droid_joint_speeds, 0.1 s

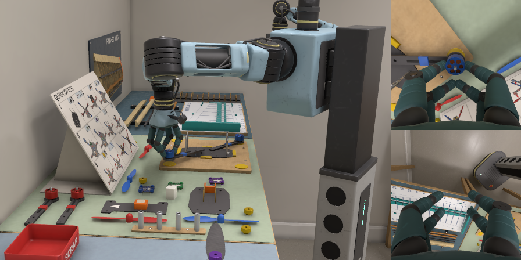R joints 121 98 -95 120 -80 115 70, 326 -423 254, 0 0 -100, -70 71 0, 42, tips 19 -29 131, 19 29 131, -19 29 131, -19 -29 131. L joints 101 62 -117 122 -94 72 138, 391 232 49, -2 -1 -100, 18 98 -1, 25, tips 19 20 130, 19 -22 131, -19 -6 126, -19 6 126. Torso joints 722. Base. Camera -494 1422 509, 53 -81 -26, -84 -55 2

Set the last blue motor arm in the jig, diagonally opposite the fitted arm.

[0.00, -0.01, 0.00, 0.00, 0.00, 0.00, 0.00, 0.62, 0.000, 0.000, 0.000, 0.000, 0.000, 0.000, 0.000, 0.000, 0.000, 0.000, 0.000, 0.000, -0.02, 0.03, -0.01, 0.01, -0.03, -0.06, 0.00, 0.91, 0.000, 0.000, 0.000, 0.000, 0.000, 0.000, 0.000, 0.000, 0.000, 0.000, 0.000, 0.000, 0.000, 0.000, 0.000, 0.00]
